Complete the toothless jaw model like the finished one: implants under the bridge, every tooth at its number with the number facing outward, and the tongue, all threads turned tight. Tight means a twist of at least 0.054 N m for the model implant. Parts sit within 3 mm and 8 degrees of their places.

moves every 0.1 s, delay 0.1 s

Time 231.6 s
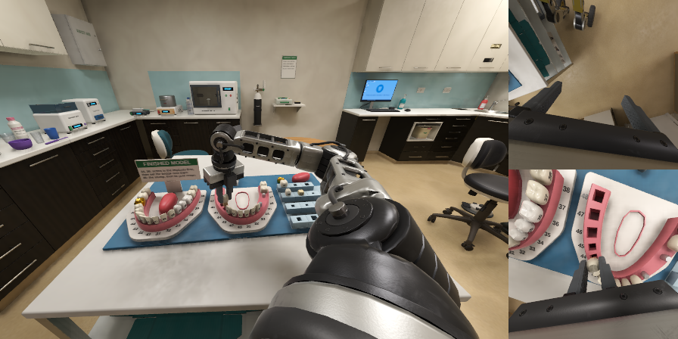C528 R475594360491599511579500561021e550553344 L390521205500600500448500415110e430487149 E442528

R500516500
R500515500
R500511500
R500506500
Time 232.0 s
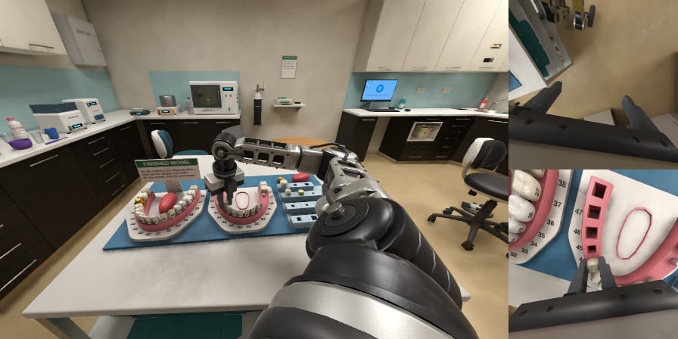C528 R475601360491599511579500561021e551554344 L390521205500600500448500415110e430487149 E442528

hold
R500501500
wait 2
R500501500500500500510
R500501500500500500509
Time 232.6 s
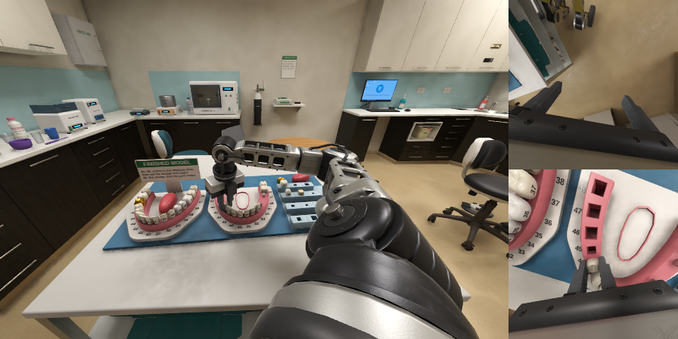C528 R475602360491599511579500561021e551554344 L390521205500600500448500415110e430487149 E442528

hold
hold
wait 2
R500494500
R500486500
